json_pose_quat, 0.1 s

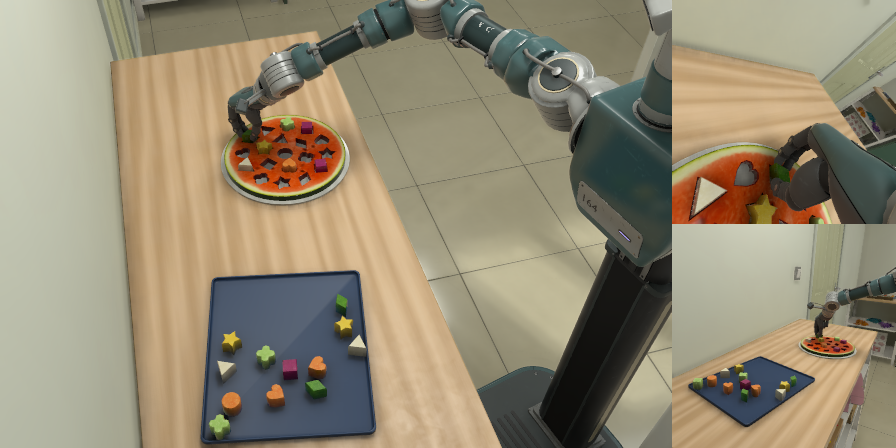R 421 -700 43, 0 0 -100, 41 -91 0, 15, tips 15 32 124, 23 61 125, 7 62 124, -10 43 56, -22 42 51. Base. Camera 803 465 1067, -31 -60 -74, -89 46 0
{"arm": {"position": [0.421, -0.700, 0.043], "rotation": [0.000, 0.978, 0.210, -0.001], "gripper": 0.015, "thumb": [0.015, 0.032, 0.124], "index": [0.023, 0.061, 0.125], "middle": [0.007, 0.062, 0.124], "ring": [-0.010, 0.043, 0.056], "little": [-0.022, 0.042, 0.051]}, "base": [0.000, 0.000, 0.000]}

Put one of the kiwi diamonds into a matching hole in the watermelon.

{"arm": {"position": [0.421, -0.700, 0.032], "gripper": 0.000, "thumb": [0.016, 0.042, 0.121], "index": [0.022, 0.055, 0.124], "middle": [0.006, 0.058, 0.123], "ring": [-0.010, 0.044, 0.056], "little": [-0.021, 0.041, 0.052]}}
